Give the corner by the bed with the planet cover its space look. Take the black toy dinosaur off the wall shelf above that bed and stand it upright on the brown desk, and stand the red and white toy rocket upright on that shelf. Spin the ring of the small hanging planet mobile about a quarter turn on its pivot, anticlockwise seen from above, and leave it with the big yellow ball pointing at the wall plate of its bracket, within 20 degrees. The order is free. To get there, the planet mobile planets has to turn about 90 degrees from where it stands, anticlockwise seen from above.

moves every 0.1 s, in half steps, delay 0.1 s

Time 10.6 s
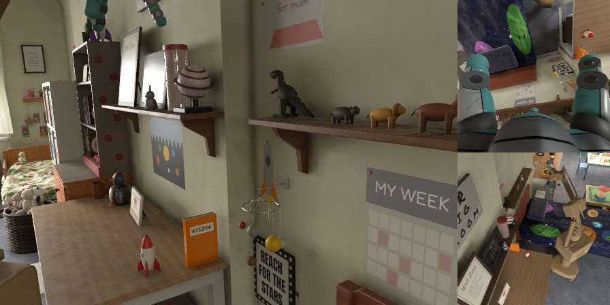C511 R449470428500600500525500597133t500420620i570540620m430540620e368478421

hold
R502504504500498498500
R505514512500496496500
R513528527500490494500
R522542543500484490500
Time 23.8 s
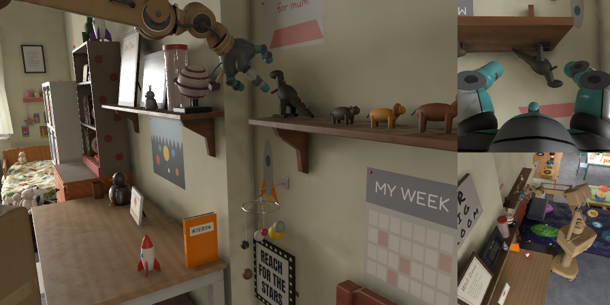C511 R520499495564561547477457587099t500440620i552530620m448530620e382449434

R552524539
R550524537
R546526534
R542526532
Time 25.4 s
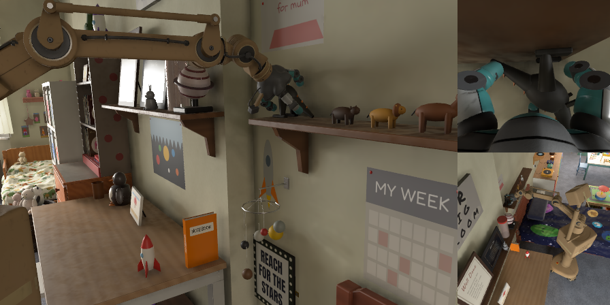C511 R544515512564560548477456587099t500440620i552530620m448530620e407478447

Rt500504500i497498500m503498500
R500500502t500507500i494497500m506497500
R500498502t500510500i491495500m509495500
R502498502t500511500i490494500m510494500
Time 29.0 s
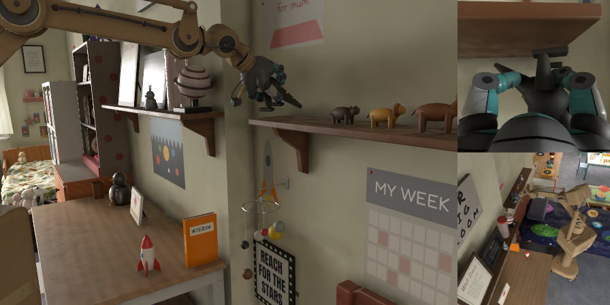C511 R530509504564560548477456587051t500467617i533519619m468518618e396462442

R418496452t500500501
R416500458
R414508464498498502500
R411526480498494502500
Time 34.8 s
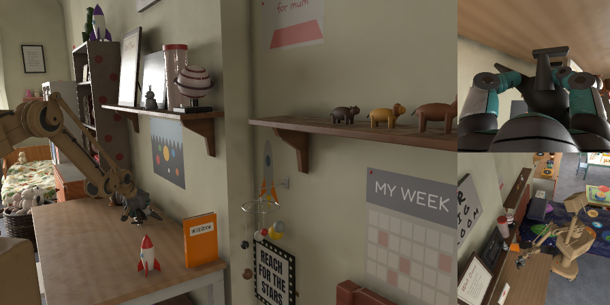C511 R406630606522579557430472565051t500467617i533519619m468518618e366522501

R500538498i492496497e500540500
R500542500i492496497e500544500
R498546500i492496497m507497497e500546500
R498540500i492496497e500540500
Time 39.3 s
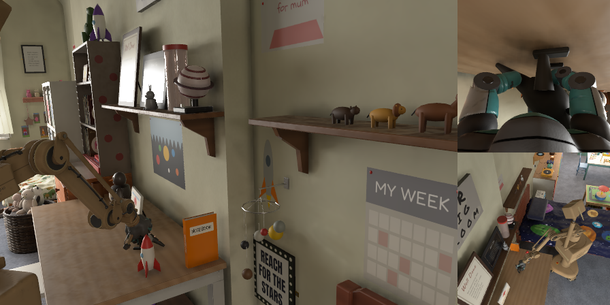C511 R406658606521579557430472565050t500468617i533519618m468518618e367550502

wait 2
Rt500494501i498499499m501499499
Rt500483503i509505502m490506502
Rt500475502i518510501m482511501
Rt500478502i519511501m481511501
Rt500486500i514508500
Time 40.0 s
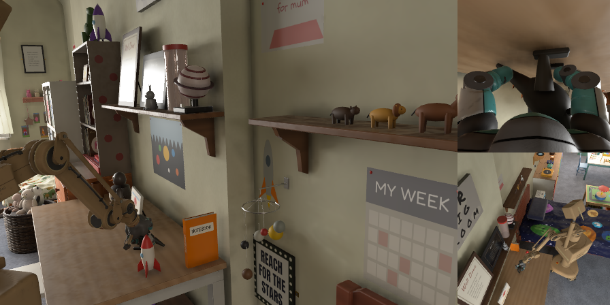C511 R406658606522579557430472565077t500450620i542524620m458524620e367550502

Rm493504500
hold
hold
hold
R496490494
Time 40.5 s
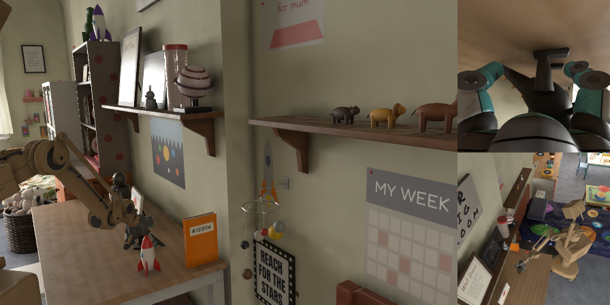C511 R406658606522579557430472565098t500440620i552530620m448530620e366550502

R495480486
R493472480
R491466476
R489458473
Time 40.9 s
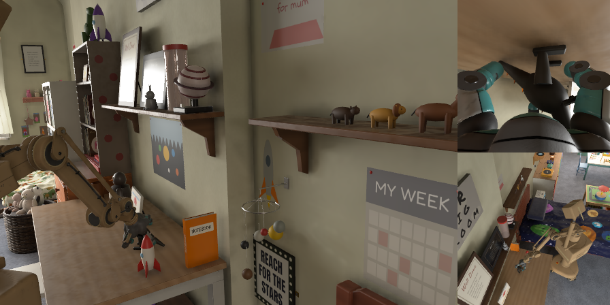C511 R405655604522579557430472565099t500440620i552530620m448530620e366545501

R489448471
R489434471
R491424472
R494418468500502502500
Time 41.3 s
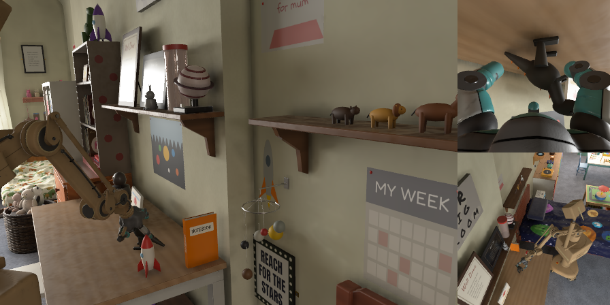C511 R403644598522579557430472565099t500440620i552530620m448530620e365533497

R498418460498504502500
R505420446496506502500
R509426432494508504500
R516438419494512506500
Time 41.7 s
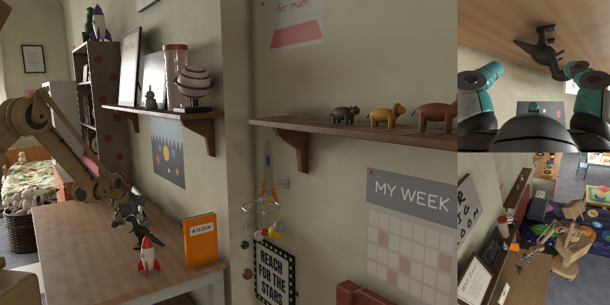C511 R403627590522580555432472567099t500440620i552530620m448530620e362517489

R522450411494512506500
R527464407494512504500
R529476403492514504500
R529494403492514506500
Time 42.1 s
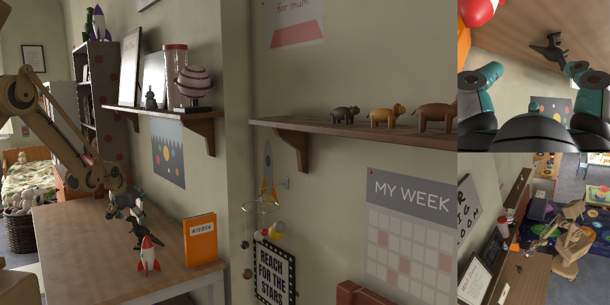C511 R407616572523583550438473574099t500440620i552530620m448530620e362504477

R529510405492514506500
R524522417492512506500
R519526431494510506500
R512524451496508504500
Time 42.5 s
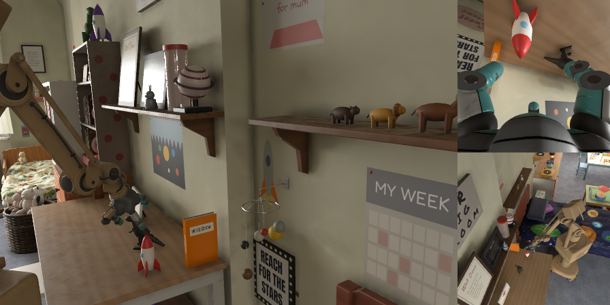C511 R412617552525587543447475581099t500440620i552530620m448530620e364499469

R508518468496504502500
R505508484496502500500
hold
hold
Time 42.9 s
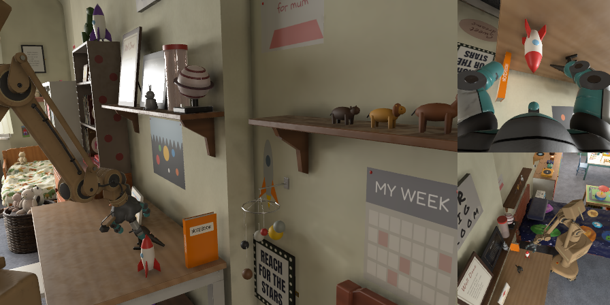C511 R414621545525588540450476583099t500440620i552530620m448530620e366499469

hold
R502512506502500498500t500503500i497499500m502499500
R503526510504500498500t500505500i496498500m503498500
R507544516508500496500t500505500
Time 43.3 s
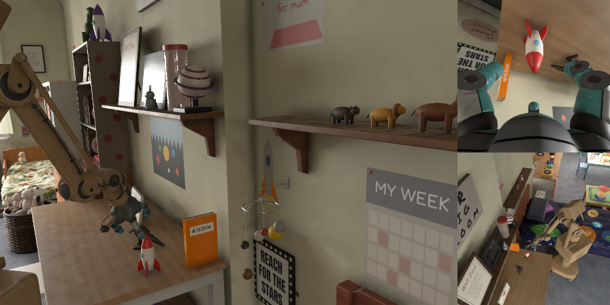C511 R415622545525588540450476583098t500441620i552530620m448530620e367500469

R509554518510500495500t500505500i496498500m503498500
R511558521510500493500i496498500m504498500
R511558521508500492500
R509552518508500494500i499500500m500500499
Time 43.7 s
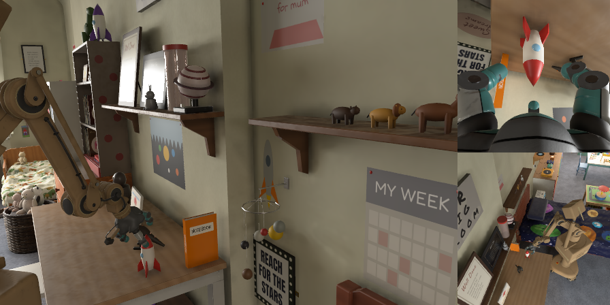C511 R417632549528584546449473582089t500446620i548528620m452528620e371508477

R509546516508500496500i499500500m500500499
R509538514506500496500m501500500
R509532514504500496500
R505526512504500498500
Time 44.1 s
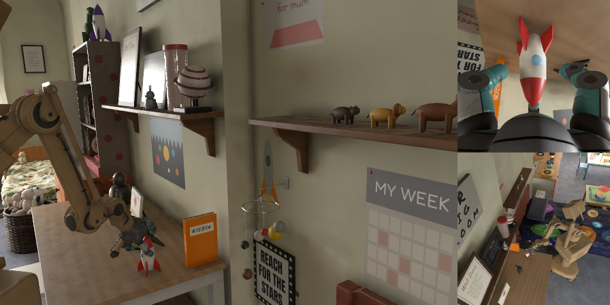C511 R419642553531580550448470580086t500447620i546527620m453527619e375518483

R506522508
R504514504502500498500
hold
hold
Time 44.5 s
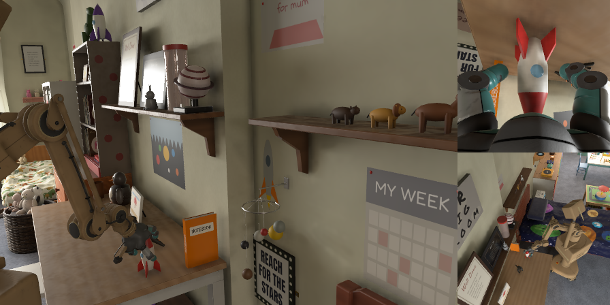C511 R420647555533579552448469579085t500447620i546527620m454527620e377523486

hold
Rt500503500i497498500m503498500
Rt500507500i494497500m506497500
Rt500510500i491495500m509495500
Rt500512500i490494500m510494500
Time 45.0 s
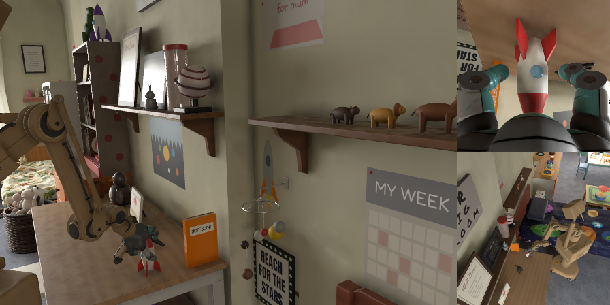C511 R420647555533579552448469579081t500450620i544526620m456525620e377524486

Rt500512500i489494500m511494500
Rt500511500i489494500m511494500
Rt500503499i496498499m504498499
Rt500501500
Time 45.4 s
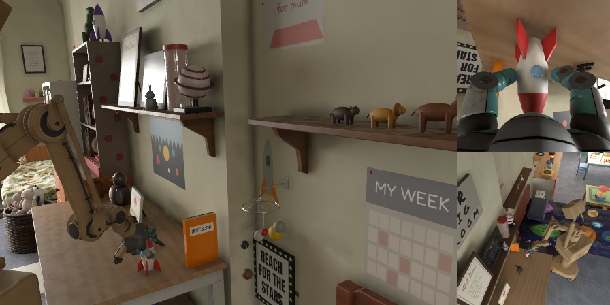C511 R420647555533579552448469579055t500463620i534519620m467519620e377524486

Rt500501500i499500500m502499500
Rt500503499i496498499m504498499
Rt500506498i492495497m508495497
Rt500509497i488493495m511494495
Rt500508497
hold
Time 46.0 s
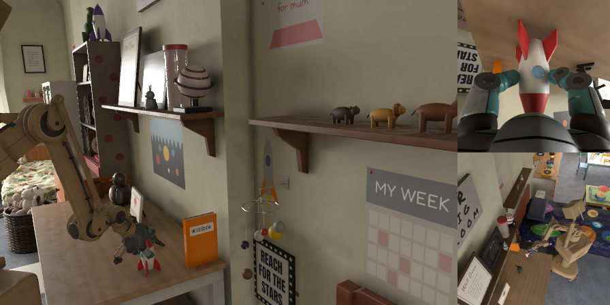C511 R420647555533579552448469579047t500466619i530518619m471517619e377524486

R500494500
R500488500
R500480500
R500470500
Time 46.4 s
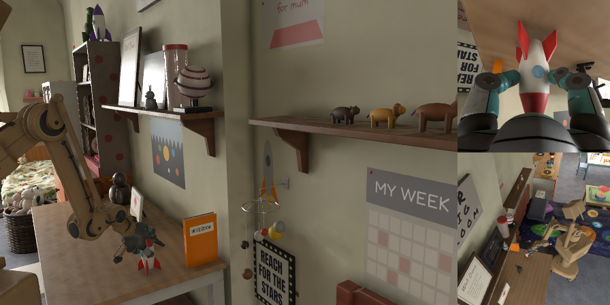C511 R420646555533579552448469579047t500466619i530517619m472516619e376523486

R500468500
R500474498
R500482498
hold
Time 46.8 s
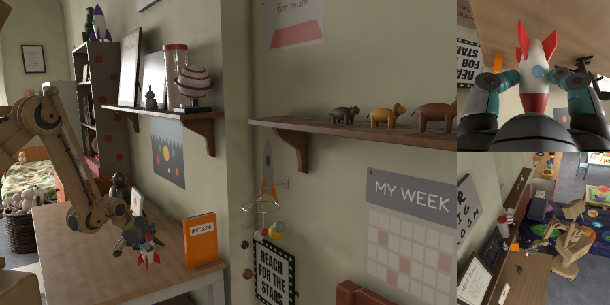C511 R420641555533579552448469579047t500466619i530517619m472516619e375518483

hold
hold
R498498500
R498492500
R500482500e498482500
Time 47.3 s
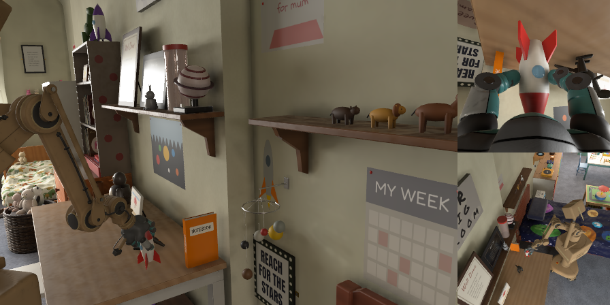C511 R420640555533579552448469579047t500466619i530517619m472516619e375517483

R500472500e500472500
R500464500e500464500
R498458500e498458498
R500448498e498450496
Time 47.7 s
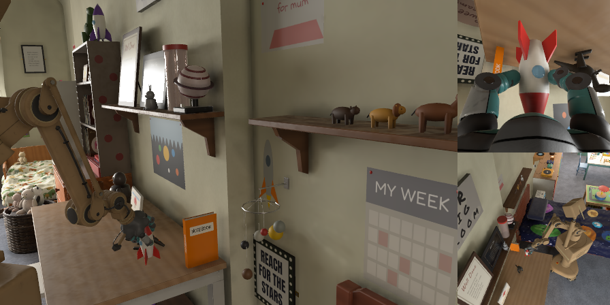C511 R420635555533579552448469579047t500466619i530517619m472516619e375512483

R500440498e496444494
R500440498e496444494
R498448500e498450496
R500456500e500456500
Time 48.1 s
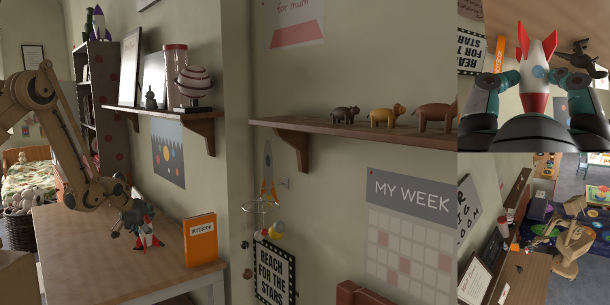C511 R420623555533579552448469579047t500466619i530517619m472516619e374501482

R500454500i490493495m508495497e500454500
R500452500e500452500
R498450500i490493495e498452500
R500456500i490493495e500456500
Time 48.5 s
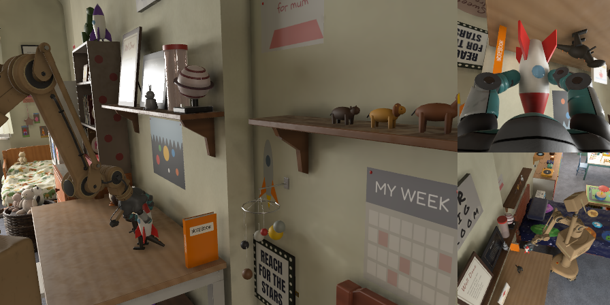C511 R420613555533579552448469579047t500466619i530517619m471516619e374491482

R500456498i490493495m508495496e500456500
R500452498i490493495e500454500
R500456500i490493495e500458500
R500458500i490492495e500458500
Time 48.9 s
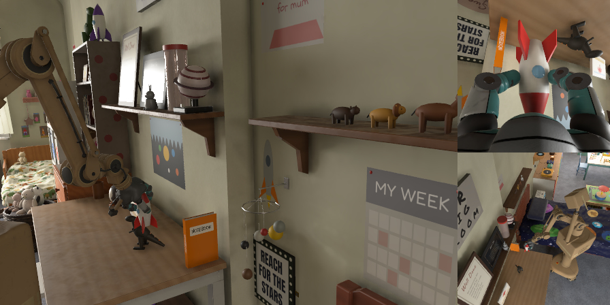C511 R420604555533579552448469579047t500466619i530517619m472516619e374482482

R500456500i490492495e500456500
R498452498i490492495e500452500
R498454498i490492495e500454500
R500452500i490492495e500454500
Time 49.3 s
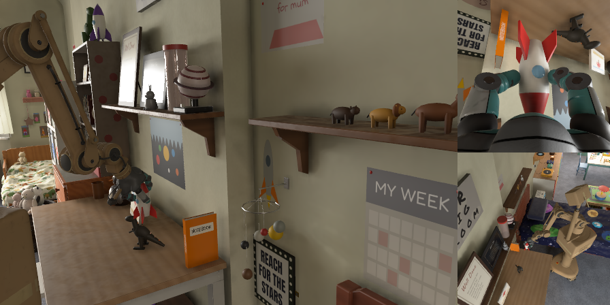C511 R420595555533579552448469579047t500466619i530517619m472516619e374473482

R500454500i490492495m507495497e500454498
R500454500i490492495e500454500
R498452500i490492495e500454500
R500454500i490492494e498456498
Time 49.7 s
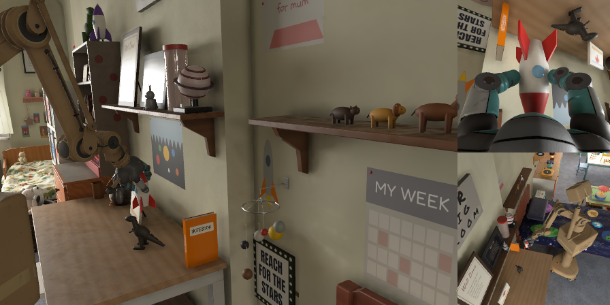C511 R420585555533579552448469579047t500466619i530517619m472516619e374463482

R500458498i490492494e500458500
R500458498i490492494e502458500
R500460500i490492494m508495496e502458502
R500466500i491492495e504464506
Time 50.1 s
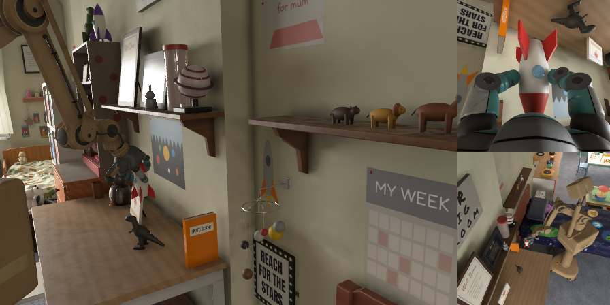C511 R420576555533579552448469579047t500466619i530517619m471516619e374454482

R498474500i491492495e502474504
R498484498i491492495m507495497e500484500
Ri491492495m507495497
Ri491492495m507495497
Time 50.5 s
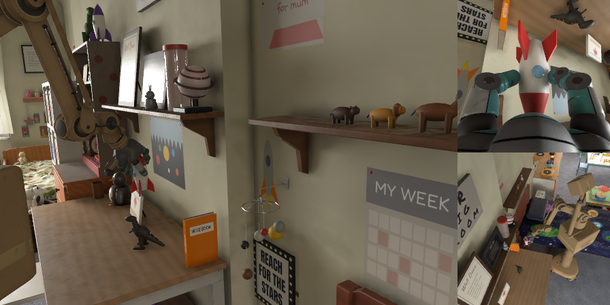C511 R420571555533579552448469579047t500466619i530517619m472516619e375449483

R500498500i491492495m507495497
Ri491492494m507495496
Ri491492494m507495496
R502494496i491492494m507495496
R507488488500502500500i491492495m507495497
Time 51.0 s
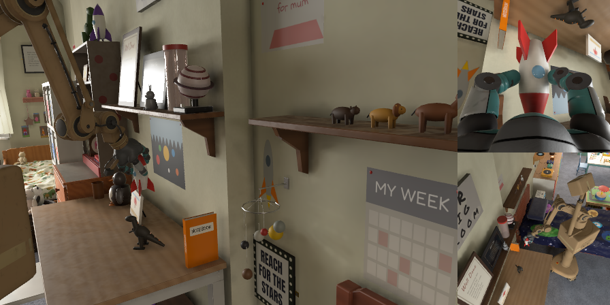C511 R420571555533579552448469579047t500466619i530517619m472516619e375449483

R513480479500504500500i491491495m507495497
R522468463500506500500i491491495m507495497
R531456447500510500500i491491495m507495497
R539446434500512500500i491491495m507495497
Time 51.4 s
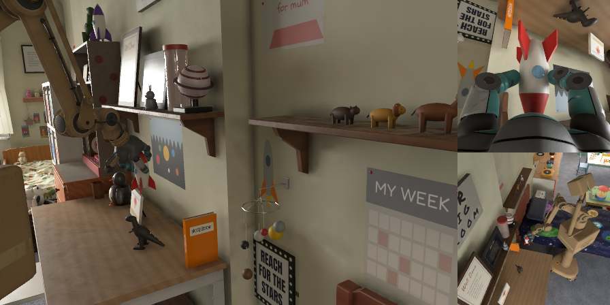C511 R423567551534579551450469581047t500466619i530517619m471516619e375445479

R546438428500514500500i491491495m507495497
R550434428500514500500i491491495m507495497
R552434430500514500500i491491495m507495497
R555434433500514500500i491491495m507495497
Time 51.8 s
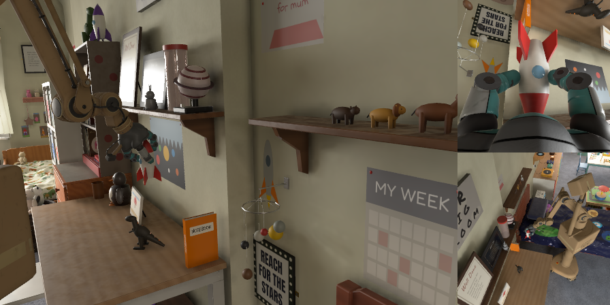C511 R432555537538579548458469585047t500466619i530517619m471516619e375434467

R559434437500514500500i491491495m507495497
R561434439498514498500i491491495m507495497
R563434441498514498500i491491495m507495497
R565432445500514500500i491491495m507495497
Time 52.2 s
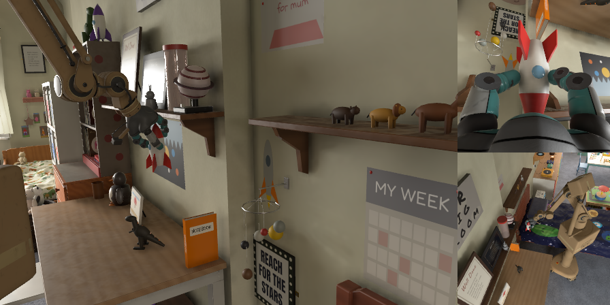C511 R444542523542580543466469589047t500466619i530517619m471517619e372425454

R569432449502516500500i491491495m507495497
R572434452500516498500i491491495m507495497
R574436454500516498500i491491495m507495497
R576436456500514498500i491491495m507495497
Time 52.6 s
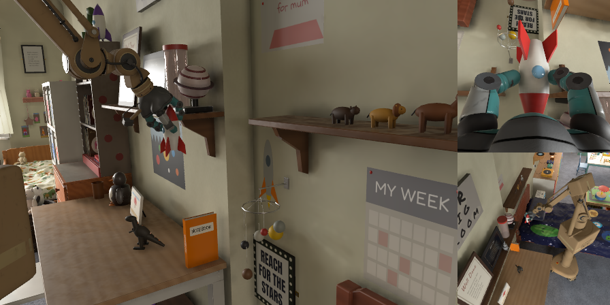C511 R458528512546580539476469592047t500466619i530517619m471517619e369420445

R578438458500514500500i491491495m507495497
R580440460500514500500i491491495m507495497
R584442462500516498500i491491495m507495497
R586442466500516498500i491491495m507495497
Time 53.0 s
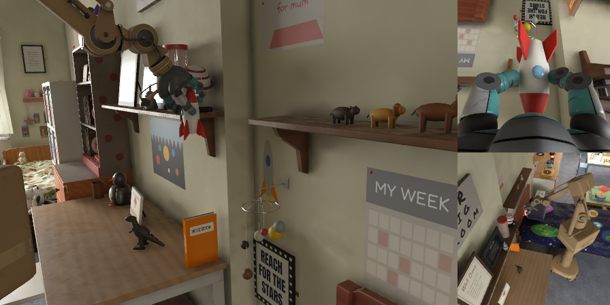C511 R474515503549580534485470594047t500466619i530517619m471517619e370418439

R588444468500514498500i491491495m507495497
R590448470500514500500i491491495m507495497
R591452475500514500500i491491495m507495497
R593460483500512498500i491491495m507495497
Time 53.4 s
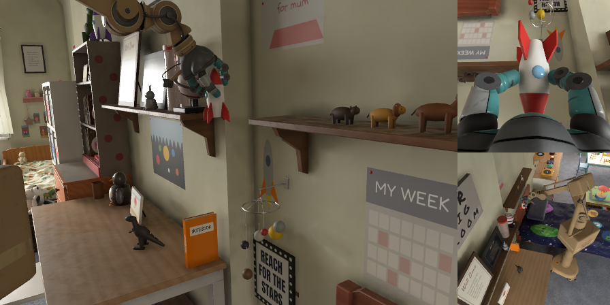C511 R493503497553580528495470595047t500466619i530517619m471517619e375420438

R591470490500510498500i491491495m507495497
R588480500500508498500i491491495m506495497
R582488510500506498500i491491495m506495497
R573498520500504498500i491491495m506495497
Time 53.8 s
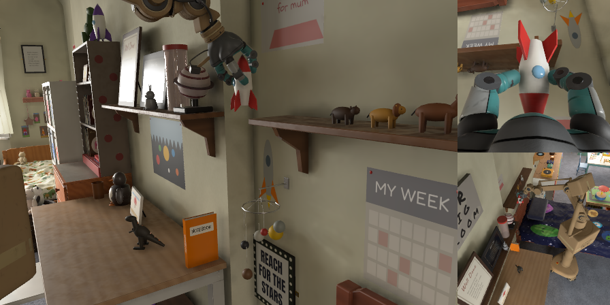C511 R512497494555580524502470595047t500466619i530517619m471517619e385427440

R567504523i491491495m506495497
R565508527i491491495m506495497
R563508527i491491495m506495498
R561508527i491491495m506495498
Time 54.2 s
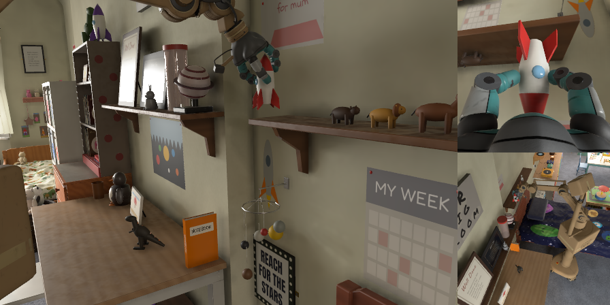C511 R527497499555580523504470595047t500466619i530517619m471517619e397439445

R555508523i491491495m506495497
R541506518i491491495m507495497
R527504511i491491495m507495497
Ri491491495m506495497
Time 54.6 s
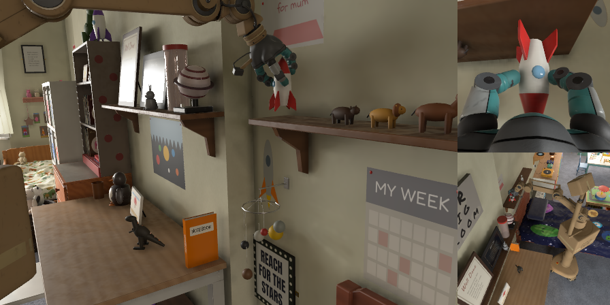C511 R538499503555580523504470595047t500466619i530517619m471517619e407454449

R502498502i491491495m506495497
R498498500i491491495m506495497
Ri491491495m506495497
R500502500i491491495m506495497
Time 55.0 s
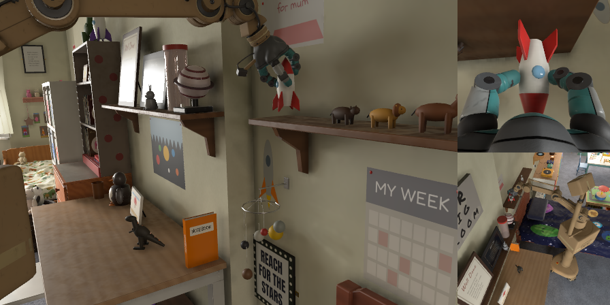C511 R540499504556580523504470595047t500466619i530517619m471517619e409458450

R500508500t500508497i491491495m506495497
R498516500i491491495m506495497
R498522500i491491495m506495497
R498522498i491491495m506495497
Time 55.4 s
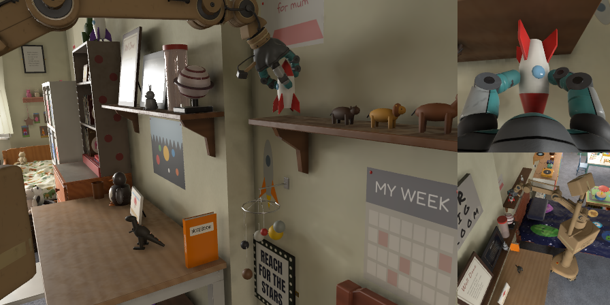C511 R540501504556580523504470595047t500466619i530517619m471517619e409458450

R500518498i491491495m506495497
R500510500i491491495m506495497
R498504500i491491495m506495497
Ri491491495m506495497
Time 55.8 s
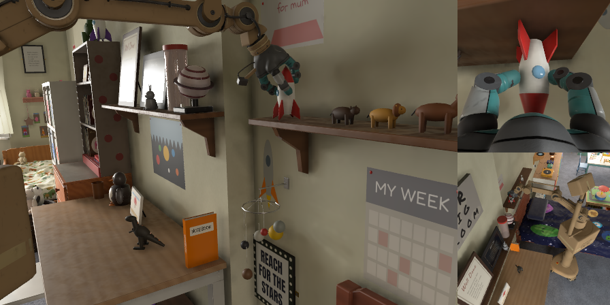C511 R540505504556580523503470595047t500467619i530517619m471517619e409458450

Ri491491495m506495497
Ri491491495m506495497
Rt500505498i494494497m504497498
Rt500501500i498498500m501499500
Rt500499500i501500500m499500500
hold
Rt500499500i501500500
Rt500499500i501501500m499500500
Rt500496500i503502500m497502500
R500500500t500491500i508504500m492505500
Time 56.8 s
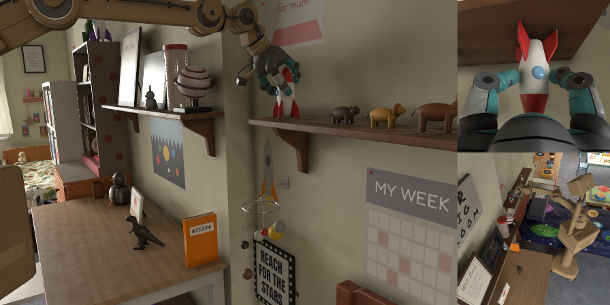C511 R540505504556580523504470595051t500464619i532518619m469518619e409458450

Rt500488500i511506500m490506500
Rt500488500i511507500m489506500
Rt500488500i511506500m489506500
Rt500491500i508505500m491505500
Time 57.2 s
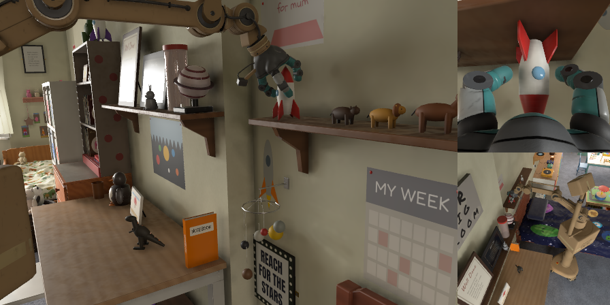C511 R540505504556580523504470595074t500452619i542524619m460523619e409458450

Ri505503500
hold
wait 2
R498496498
R494486498
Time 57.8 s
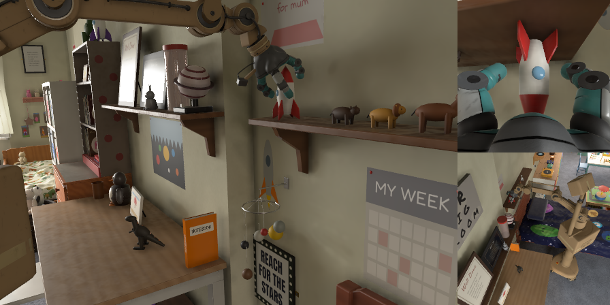C511 R540505504556580523504470595089t500445620i548528619m453527619e409458450

R488476495
R484466493
R480458491
R478448491
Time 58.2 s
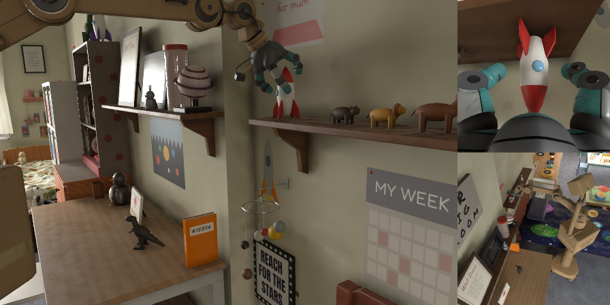C511 R538501503556580523504470595089t500445620i548528619m453527619e407454449

R473438489
R465428486
R453428482
R435442473
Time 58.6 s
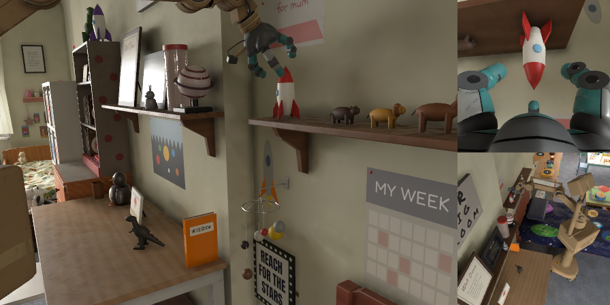C511 R533489501556580523504470595089t500445620i548528619m453527619e402445447

R420464466
R408486461
R406502461
R416510466
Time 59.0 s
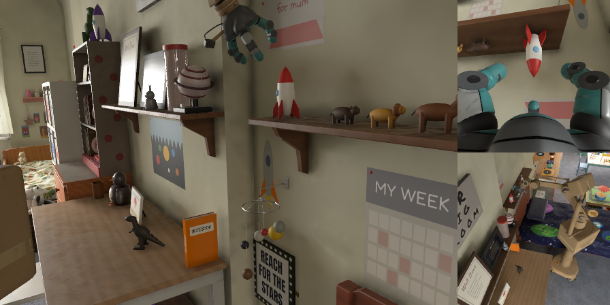C511 R517481495556580523503470595089t500445620i548528619m452527619e387428440

R431510471
R451506480
R469504486
hold
